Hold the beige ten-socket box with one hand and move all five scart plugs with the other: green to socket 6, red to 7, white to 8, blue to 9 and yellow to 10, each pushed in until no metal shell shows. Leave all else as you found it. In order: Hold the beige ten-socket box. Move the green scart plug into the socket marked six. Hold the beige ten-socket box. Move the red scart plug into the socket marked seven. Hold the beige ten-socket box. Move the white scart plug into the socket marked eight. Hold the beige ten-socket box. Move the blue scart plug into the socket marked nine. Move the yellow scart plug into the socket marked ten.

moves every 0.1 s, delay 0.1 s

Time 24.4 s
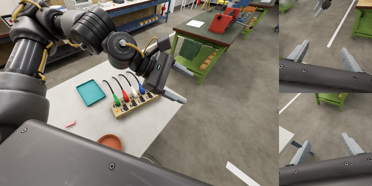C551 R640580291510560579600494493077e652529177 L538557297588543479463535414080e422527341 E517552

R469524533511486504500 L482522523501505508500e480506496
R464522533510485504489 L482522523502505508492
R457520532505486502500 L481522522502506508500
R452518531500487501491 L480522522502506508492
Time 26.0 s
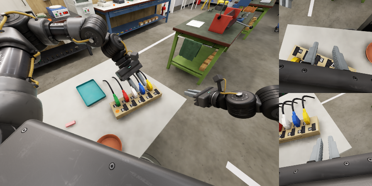C551 R563603330458558570586500551015e645579255 L504590325553575462428517433037e404532336 E517552

R449508502497501499500 L473517504502504506500e493498496
R449508501497501499500 L472516504501505506500e494499497
R450509498497501498500e458481551 L471517503501505506500
R451509497497500498496e456465548 L472516502501504506497
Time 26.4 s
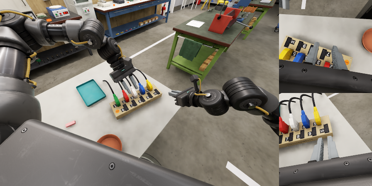C551 R543607331460561568586500550012e630579276 L493597327545580460423513438033e401532335 E517552

R451509496497500498500e453458547 L472516501501504506500
R450510495497501499500e446460544 L472515501501504507500
R450509495497501498500e439460541 L471515502502505507500
R451509495497501498494e435462534 L471516502502505506497
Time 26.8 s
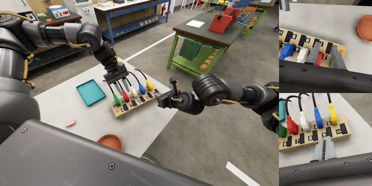C551 R524610330462565566587500550005e612565294 L482603328536584459418507443030e399532334 E517552

R451509494497500498500e434464526 L472516502501504506500
R454509495e437470519 L474514502501504506500
R469506496498500499500e458482510 L483509501e498499499
hold
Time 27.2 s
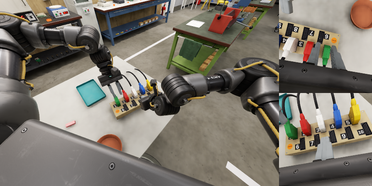C551 R505613328464567564587500549000e587551305 L471609328527587458415501448027e397532332 E517552

L500499500
hold
hold
hold
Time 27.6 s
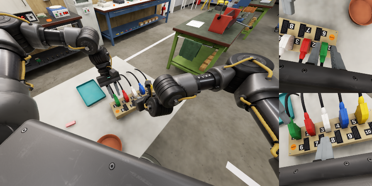C551 R501615328464568564587500549000e582550306 L469611328525587458414500449027e396532332 E517552

R499499500
R499499500
hold
hold
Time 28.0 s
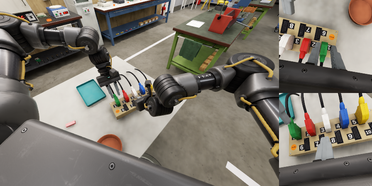C551 R501615328464568563587500549000e582550306 L469611328525587458414500449027e397532332 E517552

hold
R497508505 L500501500
R494516510 L500502500
R493521513
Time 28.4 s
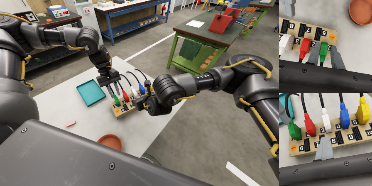C551 R500616329464569563587500549000e582551306 L470611329525587458414500449027e397532332 E517552

R493521514 L500502500
R493521513 L500502500
R493520512 L500503499
R495516508 L500502500
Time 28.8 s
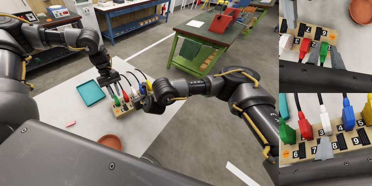C551 R497625334464569563587500549000e583561305 L469612329525587458414500448027e397532332 E517552

R498511503 L499502500
R500508500 L499502500
R500508499 L500503499
R500509499 L500502500
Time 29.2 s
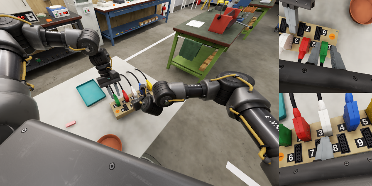C551 R497629336464568564587500549000e583566304 L469613329525587458414500448027e396533332 E517552

R500512500 L500504500
R501516500 L500510501
R501519500 L500518502
L500523503
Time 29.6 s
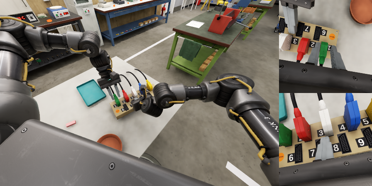C551 R496630337463566565587500549000e584568305 L469615329525588459414500449027e397534334 E517552

L500524503
L500522503
L500518502
L500512502
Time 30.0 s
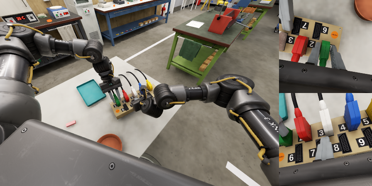C551 R496629337463565566587501549000e585569305 L469624329525587459414500449027e398539335 E517552

hold
hold
L500501503500500500473
hold
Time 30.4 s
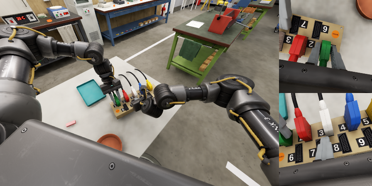C551 R496629337463565566587501549000e585569305 L469626329525588459414500449027e398541336 E517552

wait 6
L500501504
L500502505
hold
hold
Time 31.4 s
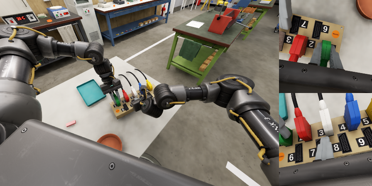C551 R496629337463565566587500549000e585569305 L469626329525587459414500449019e398541336 E517552

L499498504
L499495503
L500491503
L500488503
L500485503
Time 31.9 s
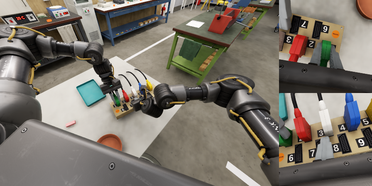C551 R496629337463565566587501549000e585568304 L469625329525588459414500448019e398541335 E517552

L501485503
R502520500 L509492498
L518499493
L524502490
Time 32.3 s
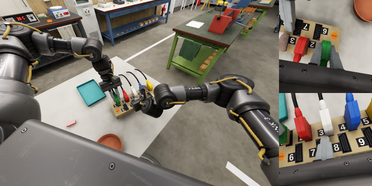C551 R496629337463565566587500549000e585569305 L470620329525588459414501448019e398538336 E517552

L525502490e519500508
L522504491
L517505493
R501520500496499497500 L510505497
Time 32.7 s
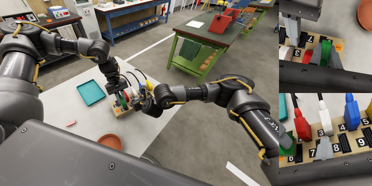C551 R496629337463565566587501549000e585569305 L479621324525588459414500449019e405539339 E517552

hold
L501501503
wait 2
L500502502
R502520501 L500503502
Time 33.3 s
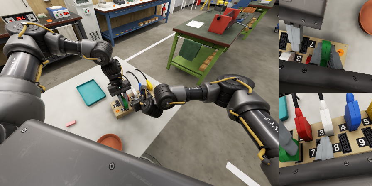C551 R496629337463565566587500549000e585569305 L482621323525588459414501448019e407539340 E517552

L500505502
L500508502
L500512502
L500514503
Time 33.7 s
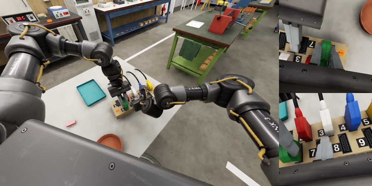C551 R496629337463565566587500549000e585569305 L482623322525588459414501448019e407540340 E517552

L500517503
L500519502
L500518502
L500513502
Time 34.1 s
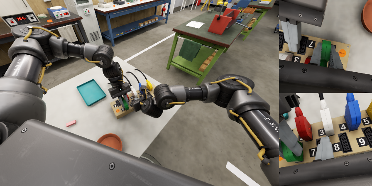C551 R496629337463565566587500549000e585569305 L482626323525588459414501449019e407543341 E517552

L500507502
L500501503
L500499502
hold
hold
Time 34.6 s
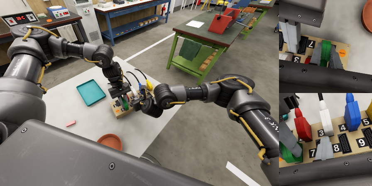C551 R496629337463565566587500549000e585568304 L482625322525588459414500449019e407542340 E517552

L500499503500500500510
L500499503500500500508
hold
hold
R502519500 L500500502
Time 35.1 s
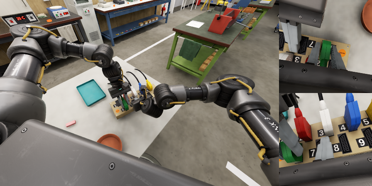C551 R496629337463565566587500549000e585568305 L482625322525588459414501449027e407542340 E517552

R502513501 L500492502
R502506501 L500481502
R501498501 L500472503
R503492501 L500470503
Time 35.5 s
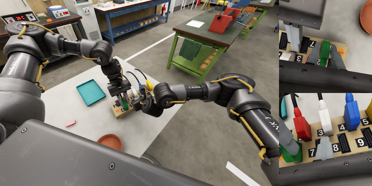C551 R496629336463567565587500549000e585567304 L482620322525588459414501449027e406540339 E517552

R512491508499503499500 L502477508499500500500e502482498
R525495514500506500500 L504487514
R532500519500508500500 L506495519
R532502520500508500500 L506497520499500500500
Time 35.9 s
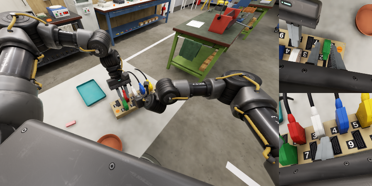C551 R503626340467568566589500545000e587564304 L483612326526587458414500448027e407533338 E517552

R521504513 L502500519
R509507505500502500500 L497504518
R501508500 L494506516
R499509500 L494508515
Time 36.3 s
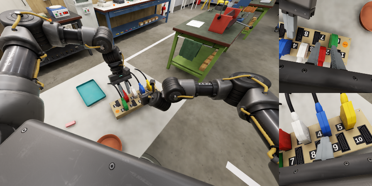C551 R510628344471568567592500540000e593565302 L483612333526587457414500448027e409532338 E517552

R500510500 L496513510
R500513499 L499519505
R501517499e500508498 L500523502
R501520499e499507499 L500523502
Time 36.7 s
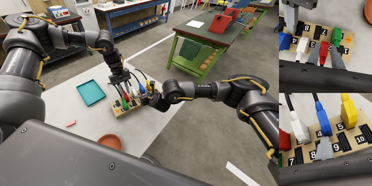C551 R509629345470566569592500539000e593567303 L482617337526587458414500448027e410535340 E517552

R502521500e499507499 L500522502
Re498507499 L500521502
L499515502
hold
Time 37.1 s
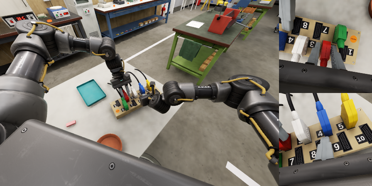C551 R509629345470565570592500539000e594567303 L482624337525587458414500448027e412540342 E517552

L499505502
L499505502499500500473
hold
L499504502500500499500
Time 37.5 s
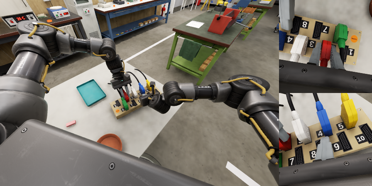C551 R509629345470564570592500539000e594567303 L482625337525587457414499448020e412540342 E517552

hold
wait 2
L500500503
L500496503
L500493503
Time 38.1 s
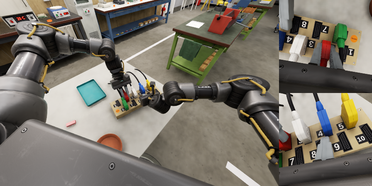C551 R509629345470564570592500539000e594567303 L482625337526587458414500448019e411540342 E517552

L501489503
L501486503
L502484502
L510489498
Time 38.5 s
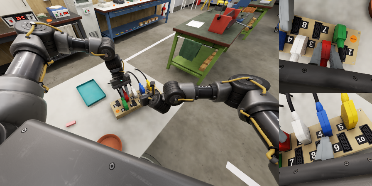C551 R509629345470564570592500539000e594567302 L482623337526587458414500448019e411539341 E517552

L518498493
L524503490
L524503490
L522504491
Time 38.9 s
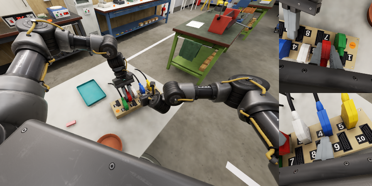C551 R509629345470565570592500539000e594567303 L488620334526587458414500448019e414538342 E517552

L518505493
L511505498
hold
hold
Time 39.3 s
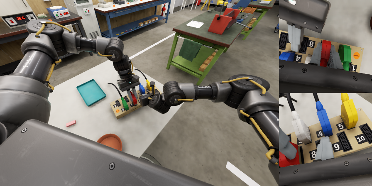C551 R509629345470564570592500539000e594567303 L495621330526587458414500448019e420540344 E517552

hold
L499501502
L499502502
L499505503
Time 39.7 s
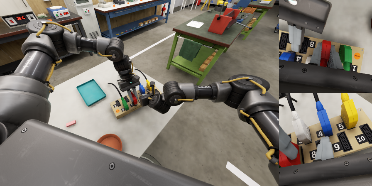C551 R509629345470564570592500539000e594567303 L495621330526587458414500448019e420540344 E517552

L500508503
L500512503
L500514503
L500517503
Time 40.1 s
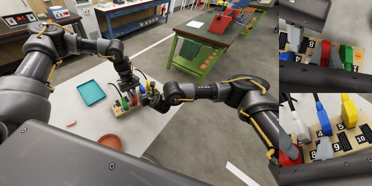C551 R509629345470565570592500539000e594567303 L495623330526587458414501448019e420541344 E517552

L500519503
L499519502
L499514502
L499508502
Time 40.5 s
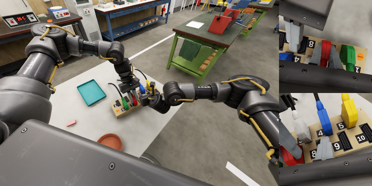C551 R509630345470565570592500539000e594567303 L495625331526587458414501448019e420543345 E517552

L499501502
L499500502
hold
hold
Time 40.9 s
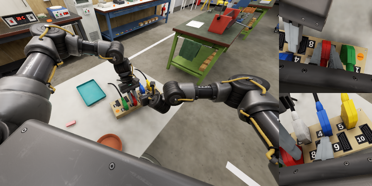C551 R509629345470564570592501539000e594567303 L495625330526587458414501448019e420543344 E517552

L499500503500500501510
L499500503500500501508
hold
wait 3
L500500502
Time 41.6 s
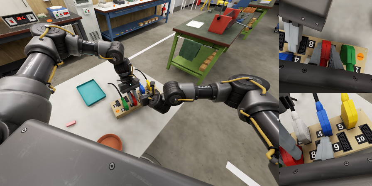C551 R509629345470565570592500539000e594567303 L495625330526587458414500448027e420543344 E517552

hold
R502520500 L501500503499500500500
R502514500 L500492503e499490499
R502506500 L500481503
